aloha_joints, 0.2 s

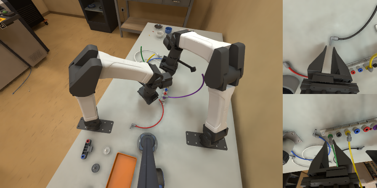R joints 29 33 72 71 81 -50, 420 -109 76, 0 17 -98, -98 18 3, 20. L joints 61 16 106 60 101 -71, 276 64 49, 15 12 -98, 74 -67 3, 20. Camera -74 12 599, 53 8 -85, 14 -99 -1
[1.061, 0.281, 1.842, 1.053, 1.762, -1.245, 0.27, 0.507, 0.569, 1.250, 1.235, 1.420, -0.872, 0.27]

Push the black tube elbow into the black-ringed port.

[1.054, 0.305, 1.885, 0.988, 1.762, -1.249, 0.27, 0.462, 0.538, 1.216, 1.290, 1.363, -0.922, 0.37]
